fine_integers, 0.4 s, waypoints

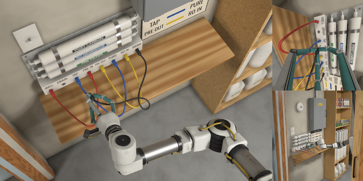R 777 94 914, 91 -1 -42, 33 -61 72, 9, tips 0 -10 198, 10 5 198, -11 6 199. Base. Camera 234 211 2092, 37 -21 -90, -49 -87 0
77745,9383,91439,20703,10102,13202,946,0,-1028,19814,972,519,19821,-1067,569,19918,0,0,0

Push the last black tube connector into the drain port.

81497,15345,88371,18941,8892,12572,1646,-100,983,19014,-931,-676,19020,1704,-1350,18416,5,-8,-2
